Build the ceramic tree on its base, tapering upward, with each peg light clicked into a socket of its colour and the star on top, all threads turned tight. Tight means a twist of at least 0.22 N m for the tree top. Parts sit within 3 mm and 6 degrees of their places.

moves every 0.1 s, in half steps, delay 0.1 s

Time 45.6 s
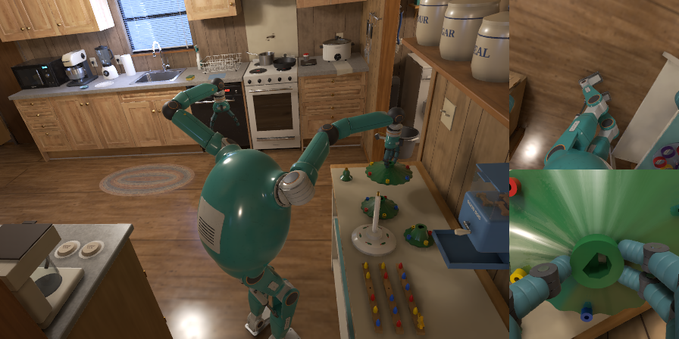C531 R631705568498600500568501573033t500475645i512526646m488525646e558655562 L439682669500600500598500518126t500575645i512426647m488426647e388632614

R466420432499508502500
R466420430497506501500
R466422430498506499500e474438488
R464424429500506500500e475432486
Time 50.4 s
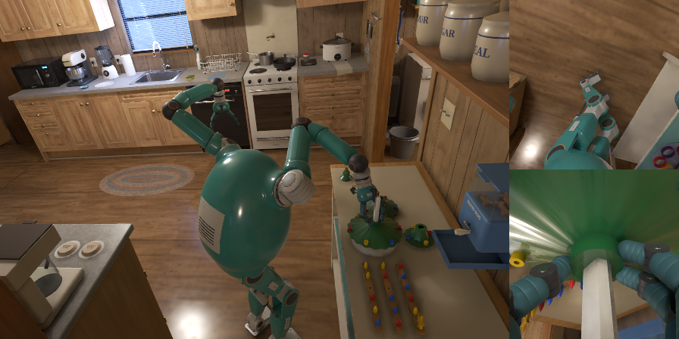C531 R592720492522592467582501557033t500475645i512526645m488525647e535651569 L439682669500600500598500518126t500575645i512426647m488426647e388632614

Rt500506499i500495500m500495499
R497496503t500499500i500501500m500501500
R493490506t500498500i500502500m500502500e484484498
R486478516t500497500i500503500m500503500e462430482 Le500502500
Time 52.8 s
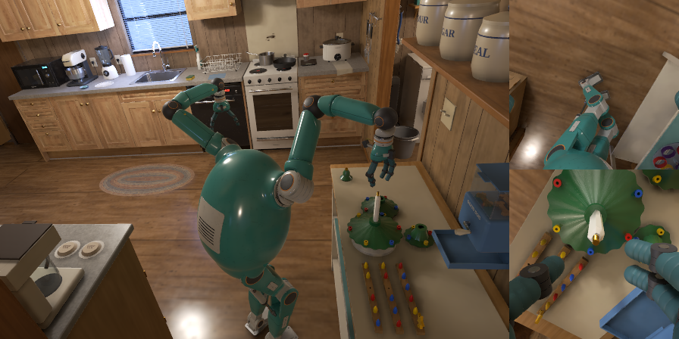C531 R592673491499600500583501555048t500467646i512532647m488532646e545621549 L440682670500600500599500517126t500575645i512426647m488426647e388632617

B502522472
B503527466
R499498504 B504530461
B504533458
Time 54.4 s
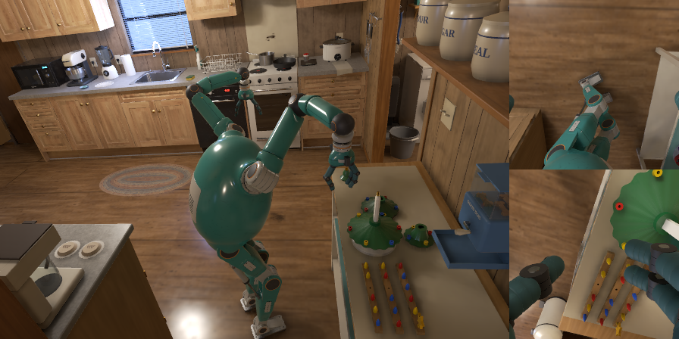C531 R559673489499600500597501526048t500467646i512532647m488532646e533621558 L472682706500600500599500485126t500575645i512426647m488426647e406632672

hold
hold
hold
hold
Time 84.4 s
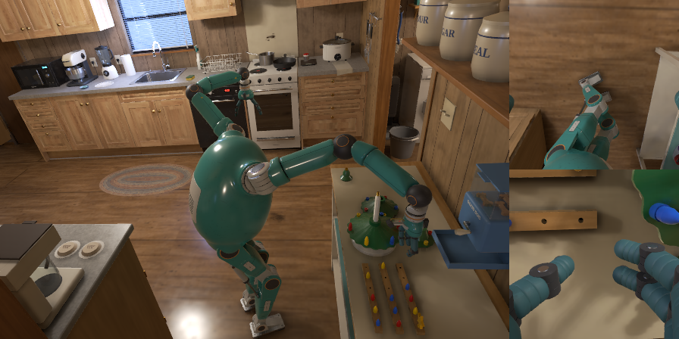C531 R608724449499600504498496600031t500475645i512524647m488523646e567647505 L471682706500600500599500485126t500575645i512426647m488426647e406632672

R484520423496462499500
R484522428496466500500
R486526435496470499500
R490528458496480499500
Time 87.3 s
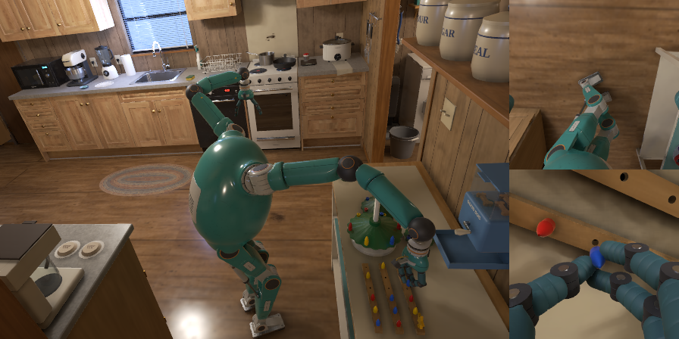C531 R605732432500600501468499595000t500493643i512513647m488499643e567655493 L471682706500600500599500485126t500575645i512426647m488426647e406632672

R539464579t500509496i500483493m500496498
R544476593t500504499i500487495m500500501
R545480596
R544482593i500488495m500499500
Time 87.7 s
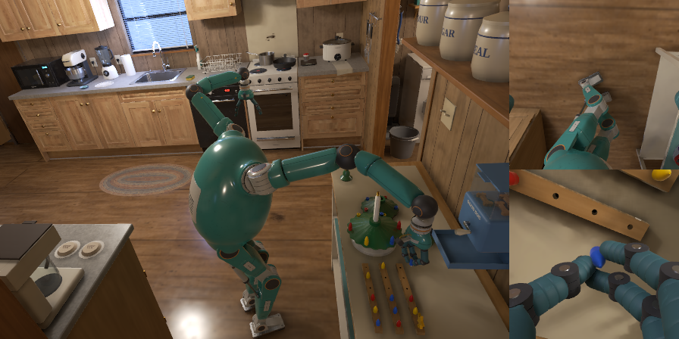C531 R614724451499600501468499595000t500492644i512512647m488500644e568651507 L471682706500600500599500485126t500575645i512426647m488426647e406632672

R544482593t500508497i500487495m500497499
R545482596
R544482595
R537480597
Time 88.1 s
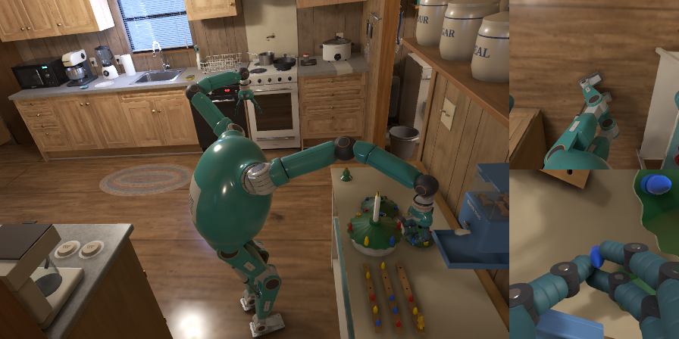C531 R622721469499600500468499595000t500492644i512512647m488500644e568651519 L471682706500600500599500485126t500575645i512426647m488426647e406632672

R523480598
R504480599e481478568
R481482597e471468577
R458482591
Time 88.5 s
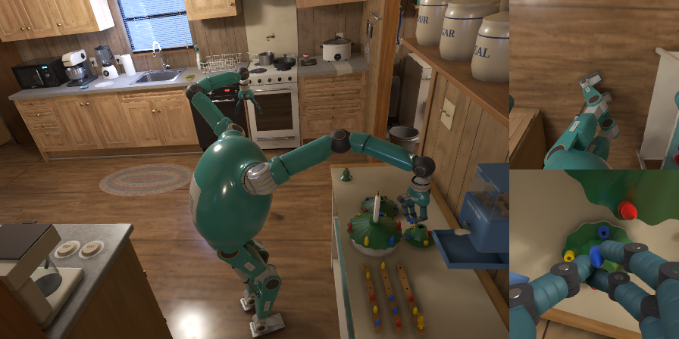C531 R624716493499600501468499595000t500492644i512512647m488500644e564647534 L472682706500600500599500485126t500575645i512426647m488426647e406632672

R438484580
R432488569
R439494556t500509496i500485494m500496498
R459504536t500508497i500486495m500497499
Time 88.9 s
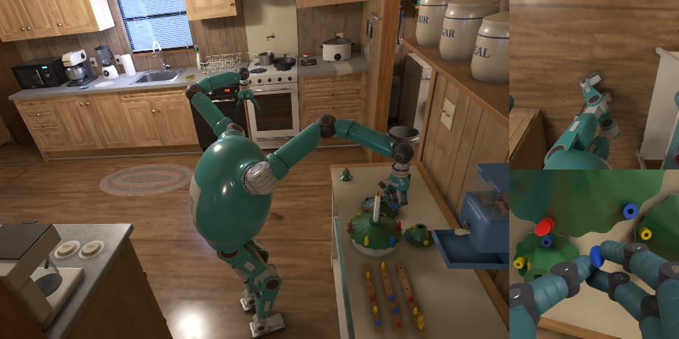C531 R612714507500600500468500595000t500492644i512512647m488500644e553640552 L471682706500600500599500485126t500575645i512426647m488426647e406632672

R479512518499500502500
R492510505
R497504501
hold
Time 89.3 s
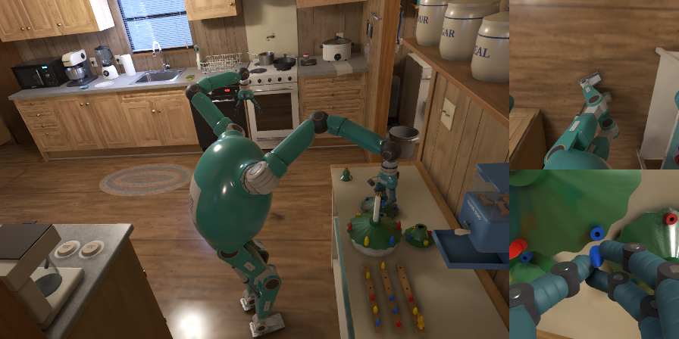C531 R608715511499600500468500595000t500491645i512512647m488499644e551640555 L471682706500600500599500485126t500575645i512426647m488426647e406632672

hold
R502512501500500504500
R502522501499500508500
R500534500499500508500
R500536500500500506500e516538504
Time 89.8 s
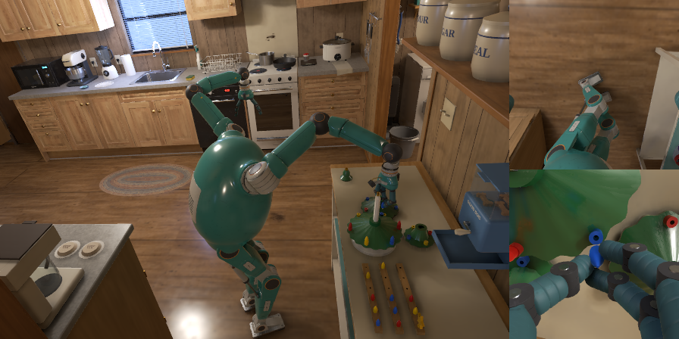C531 R608719511495600500468499595000t500491645i512512647m488499644e553643555 L471682706500600500599500485126t500575645i512426647m488426647e405632672

R500534500
R499526502
R499522502
R500526500t500511495i500484493m500496497
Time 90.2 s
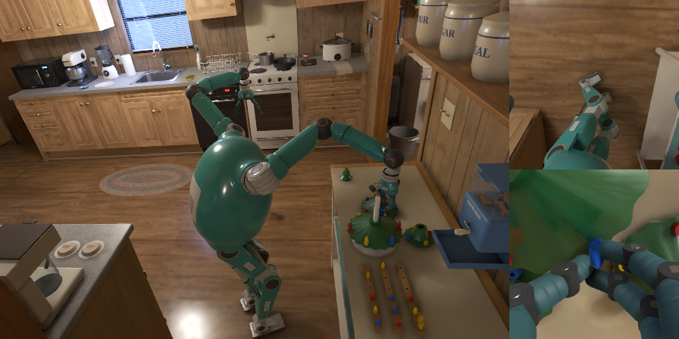C531 R608725511493600500468498595000t500491645i512512647m488499644e555648556 L471682706500600500599500485126t500575645i512426647m488426647e405632672

R501528498t500513493i500482491m500494496
R502526501t500515492i500481490m500492495
R501526503t500519490i500481492m500491495
R501524503t500521489i500479491m500489494
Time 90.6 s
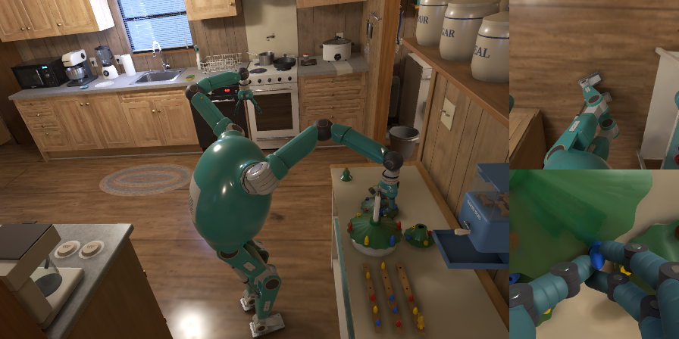C531 R608726511493600499468499595000t500493643i512512646m488498643e555650555 L471682707500600500599500485126t500575645i512426647m488426647e406632672

Rt500521488i500478491
hold
R501522503t500516492i500483494m500492496
R501514503t500505498i500494498m500497499
R501504503t500499500i500501500m500501500
R500498500500500500500t500498500i500502500m500502500
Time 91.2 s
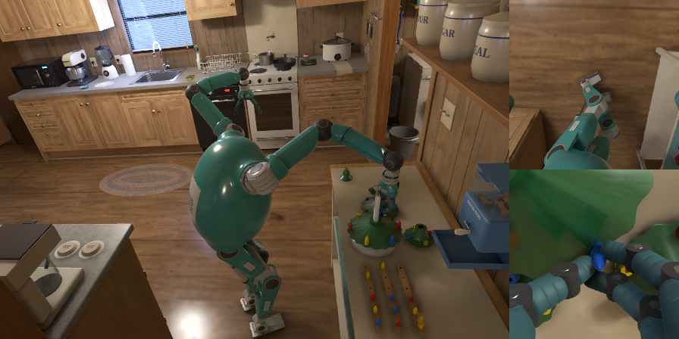C531 R608726510493600500468498595000t500492643i512514646m488498643e555649555 L471682706500600500599500485126t500575645i512426647m488426647e406632672

R500492500t500497500i500503500m500503500
R500488500t500496500i500504500m500504500
R500484500t500487501i500512500m500520502
R500468500500496500500t500488502i500509500m500520503
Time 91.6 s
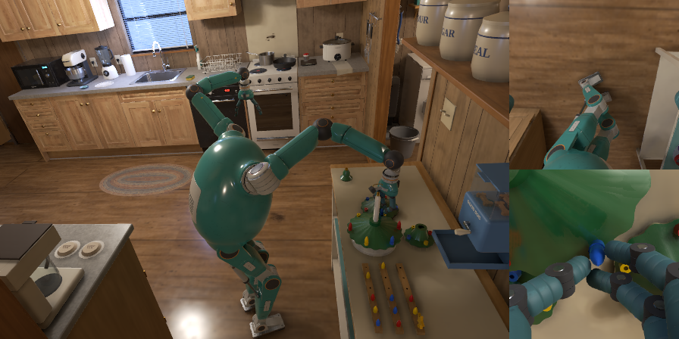C531 R608723510493600499468498595016t500483644i512522646m488510644e555648556 L471682706500600500599500485126t500575645i512426647m488426647e406632671

R503452499500490500500t500491502i500504500m500517503
R515452495501480498500t500496501
R529464490503468499500t500498501m500505501
R539482480503464499500t500498500
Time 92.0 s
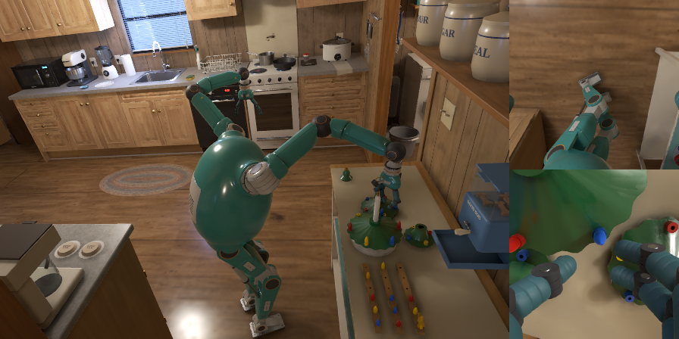C531 R612714509494600499451498587030t500476645i512524646m488522647e555644552 L471682706500600500599500485126t500575645i512426647m488426647e406632671

R542496473503464499500
R529502462501464496500
R511502453501464496500
R497500445501462496500e510484463
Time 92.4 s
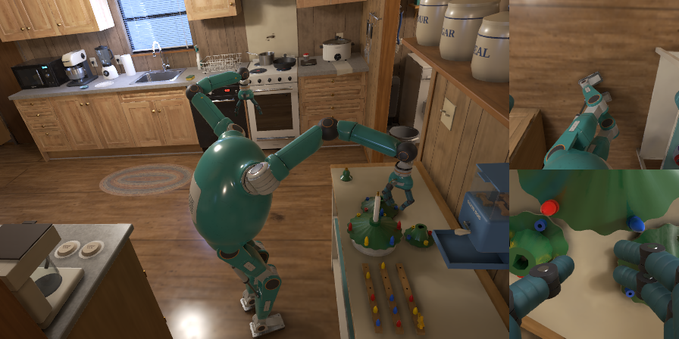C531 R617714500496600500430497571031t500475645i512523646m488523647e559644544 L471682706500600500599500485126t500575645i512426647m488426647e406632672

R488500440501464496500e506476460
R480500433501464498500
R473504428501464498500
R464504420501466496500
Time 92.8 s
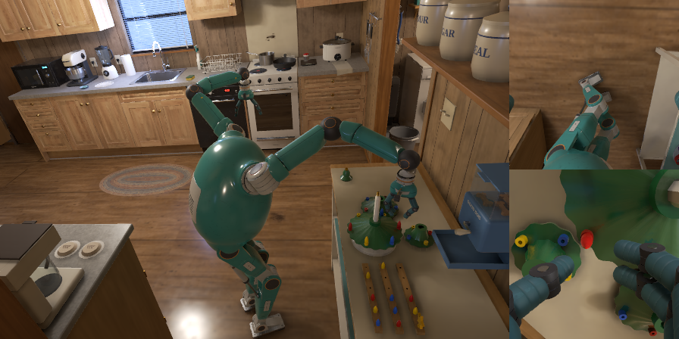C531 R613714487498600500415498552031t500475645i512523646m488523647e560639535 L471682706500600500599500485126t500575645i512426647m488426647e406632671

R453510414501470498500
R443514413498480499500
R440518416498488499500
R438526421
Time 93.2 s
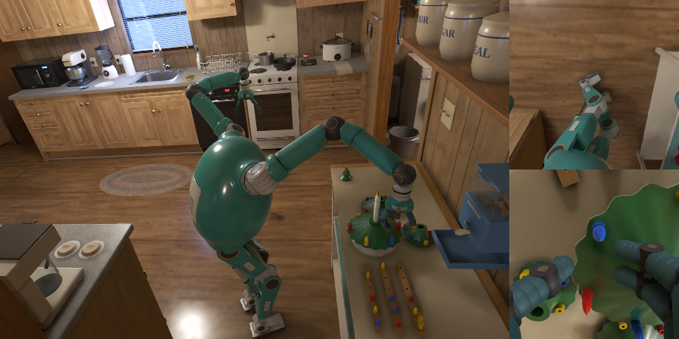C531 R602716469499600501407499538031t500475645i512523646m488523647e560635525 L471682706500600500599500485126t500575645i512426647m488426647e406632671

R439538428500498500500
R452554446
R468566465
R485554484
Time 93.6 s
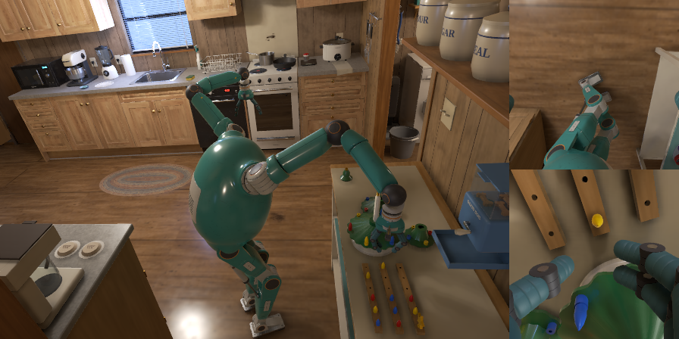C531 R591729456499600501407499537031t500475645i512523646m488523647e562637516 L471682706500600500599500485126t500575645i512426647m488426647e406632672

R496538494
R500516500
R500506500
hold
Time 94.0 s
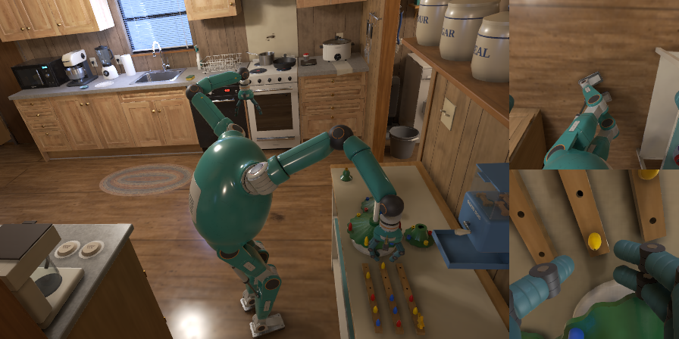C531 R591732456499600501407499537031t500475645i512523646m488523647e563639515 L471682706500600500599500485126t500575645i512426647m488426647e406632672

hold
R500514500t500504500i500496500m500495500
R500528500
R500534500t500504500i500496500m500495500
R500528500t500504500i500496500m500495500e503508491
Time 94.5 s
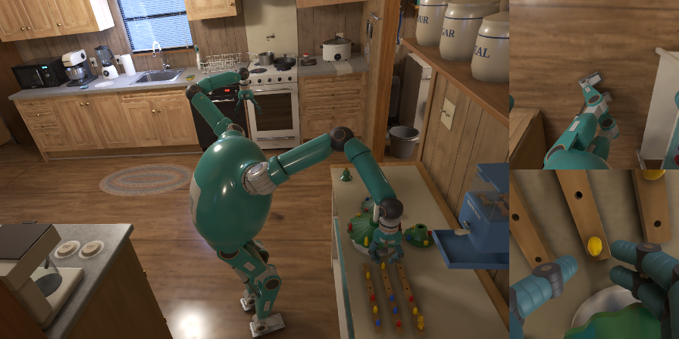C531 R591737456499600501407499537023t500479645i512520646m488519647e565642514 L471682706500600500599500485126t500575645i512426647m488426647e406632672

R500520500t500504500i500496500m500495500
R500510500t500504500i500496500m500495500
R502506501t500504500i500496500m500495500
Rt500504500i500496500m500495500
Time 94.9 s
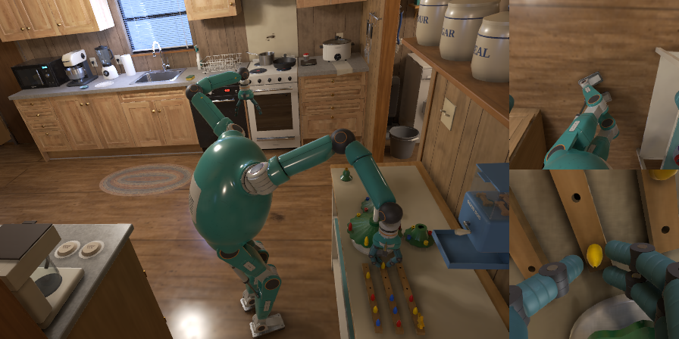C531 R591740456499600501407499537013t500484645i512515646m488513647e565642513 L471682706500600500599500485126t500575645i512426647m488426647e406632672

R503500499t500504500i500496500m500495500
Rt500504500i500496500m500494500
R501500498t500504500i500501500m500494500
Rt500501500i500499500m500499500
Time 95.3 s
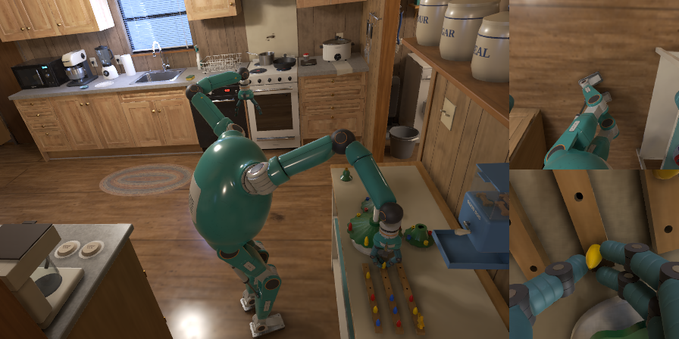C531 R592740456499600501407499537005t500488645i512513647m488507647e565643513 L471682706500600500599500485126t500575645i512426647m488426647e406632672

R503500499t500508496i500491497m500494496
Rt500517491i500483493m500487493
R500490500t500523487i500479490m500483491
R497474501t500520488i500478489m500488493
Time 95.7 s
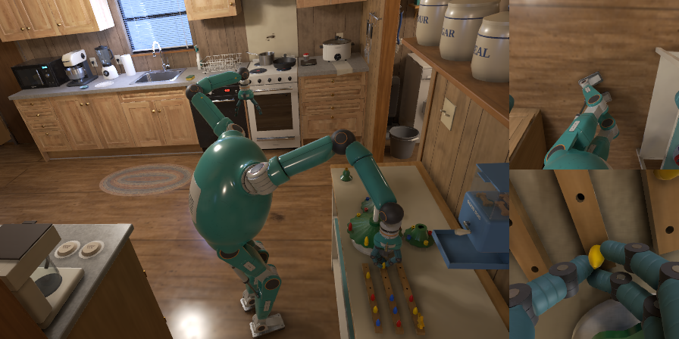C531 R592739455499600501407499537000t500492643i512513647m488499643e565642513 L471682706500600500599500485126t500575645i512426647m488426647e406632672

R499450502t500519489i500477489m500489494
R499430504
R489414507t500519490
R474412514i500476489
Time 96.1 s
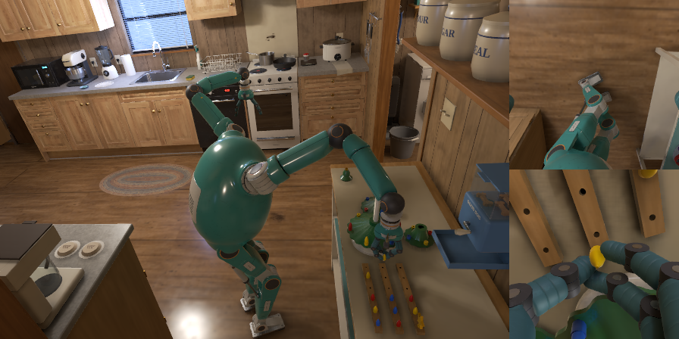C531 R590722457500600500407499537000t500492643i512513647m488498642e561635516 L472682706500600500599500485126t500575645i512426647m488426647e406632672

R453428534
R440452552
R447470574
R460484590
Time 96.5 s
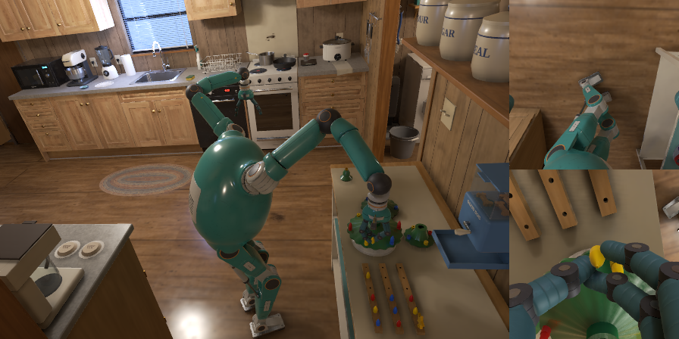C531 R580713467500600500407500537000t500492643i512513647m488498642e553624529 L471682706500600500599500485126t500575645i512426647m488426647e406632672

R474494599e458484585
R484498601e461502592
R491500599e469528601
R496500603i500475488e469548606
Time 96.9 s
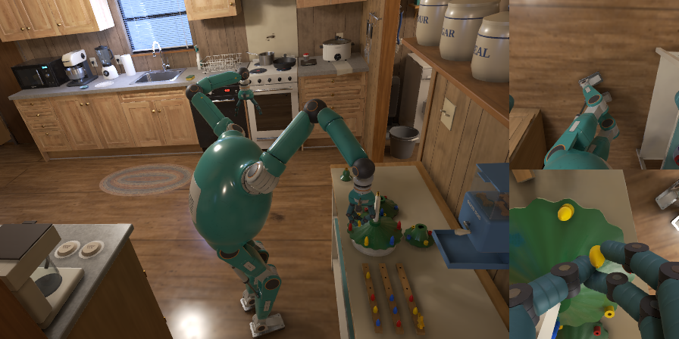C531 R575712491500600500407500537000t500492643i512513647m488498642e544625549 L471682706500600500599500485126t500575645i512426647m488426647e406632672

R507500603e463544593
R519500597e464544579
R536502580e481548557
R546506560
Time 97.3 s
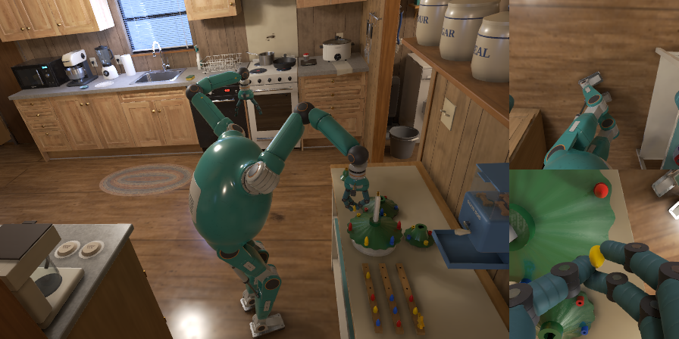C531 R579712509499600500407499537000t500492643i512513647m488498642e537636567 L471682707500600500599500485126t500575645i512426647m488426647e406632672

R537512537
R519516518
R507510505
hold
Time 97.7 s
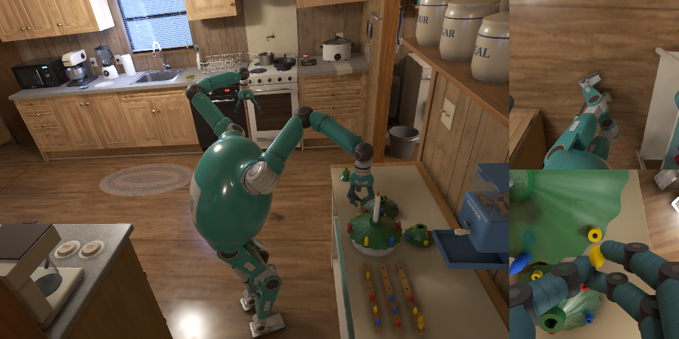C531 R584715514499600500407499537000t500492643i512513647m488498642e538639569 L471682706500600500599500485126t500575645i512426647m488426647e406632672

hold
R500512500496500500500t500518491i500475487
R500524500492500499500
R499534502492500499500
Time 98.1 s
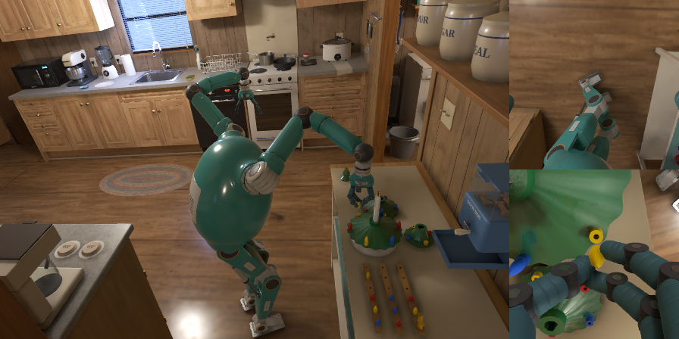C531 R584718514499600497407500537000t500492644i512513647m488497642e538641570 L471682706500600500599500485126t500575645i512426647m488426647e406632672

R499536502
R500532500497500501500
R501526498
R500522500
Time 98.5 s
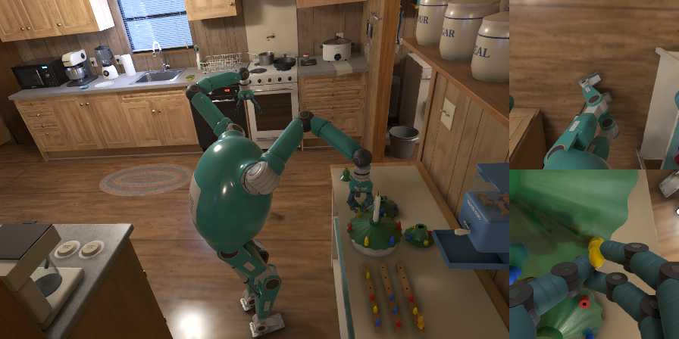C531 R584724514499600495407501537000t500492644i512512647m488497642e539646572 L471682706500600500599500485126t500575645i512426647m488426647e406632672

R500524500
R500526500
R500524500500500500500
R498522499
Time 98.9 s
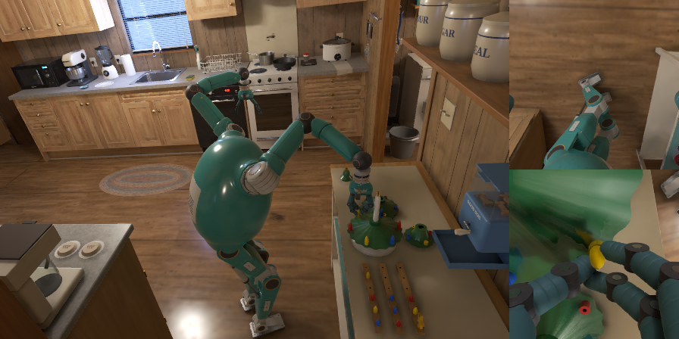C531 R584726514500600494407502537000t500493643i512513646m488497642e539647572 L471682707500600500599500485126t500575645i512426647m488426647e406632672

Rt500521488i500478490
hold
hold
R500510500t500515492i500482494m500492496
R500502500t500505498i500494499m500497499
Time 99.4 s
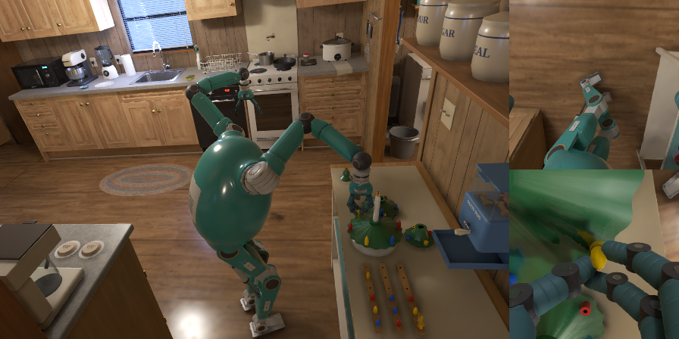C531 R584727514499600494407502537000t500493643i512514646m488498642e539647572 L471682707500600500599500485126t500575645i512426647m488426647e406632672

R500498500t500499500i500501500m500501500
R500494500t500498500i500501500m500502500
R500490500t500497500i500503500m500503500
R500482500t500496500i500503500m500504500
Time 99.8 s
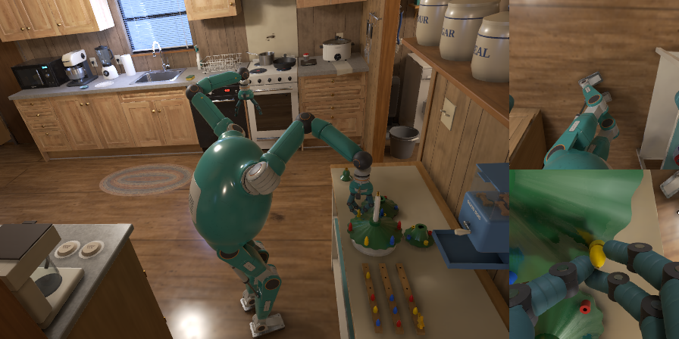C531 R584725514499600495407501537001t500490643i512516647m488500643e539647572 L471682706500600500599500485126t500575645i512426647m488426647e406632671

R500462500t500487501i500512499m500520502
R507450505t500478502i500519500m500528503e489470494
R531458526503500499500t500478502i500518500m500526503
R558478549504500500500i500510500m500520502
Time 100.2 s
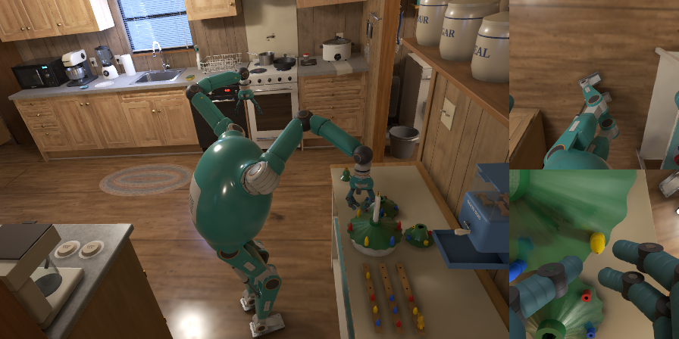C531 R586717515499600495407501537034t500474645i512530647m488520645e537642571 L471682706500600500599500485126t500575645i512426647m488426647e405632672

R573498561504500501500t500493500
R579510563504500501500t500497500
R578514565504500500500m500503500
R574516564504500500500
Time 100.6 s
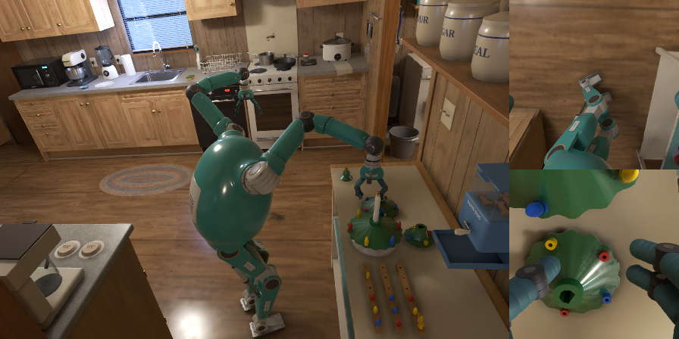C531 R604717530498600498407499537055t500463646i512536647m488535647e542647570 L472682706500600500599500485126t500575645i512426647m488426647e406632672

R565524556504500500500
R550534542
R530536524
R512528509
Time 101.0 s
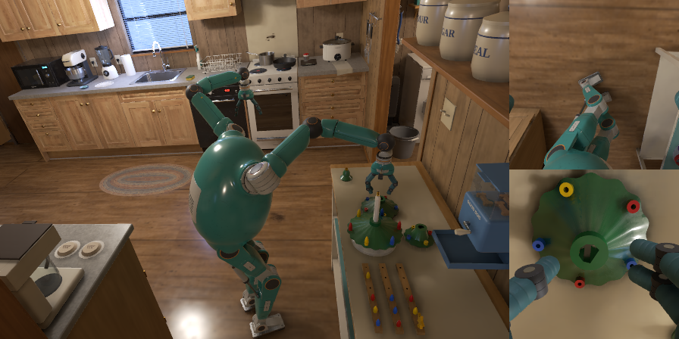C531 R614724539498600499407498537056t500463646i512536647m488536647e547654567 L472682706500600500599500485126t500575645i512426647m488426647e405632672

R501514503
R500506500
R500502500
hold
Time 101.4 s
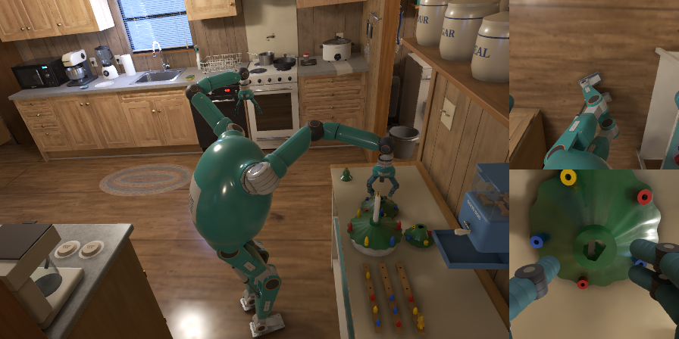C531 R615726540498600500407499537056t500463646i512536647m488536647e548655568 L471682706500600500599500485126t500575645i512426647m488426647e405632672

R500502500t500504500i500496500m500496500
R500514500t500505500i500495500m500495500
R500528500t500505500i500495500m500495500
R501532498t500505500i500495500m500495500
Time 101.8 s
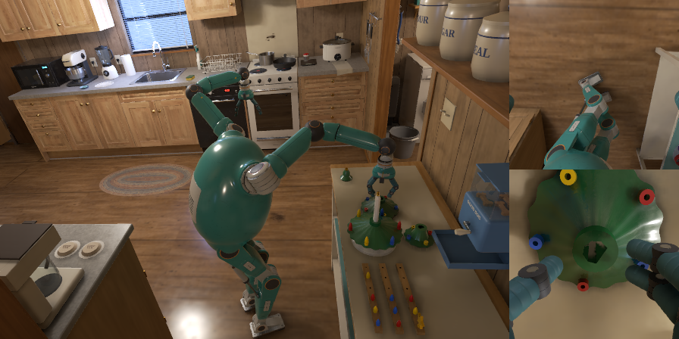C531 R615729540498600500407499537047t500468646i512532647m488532647e548656568 L471682706500600500599500485126t500575645i512426647m488426647e405632672

R501526498t500505500i500495500m500495500
R500518500t500505500i500494500m500495500
R500512500t500506500i500494500m500495500
Rt500505500i500494500m500494500
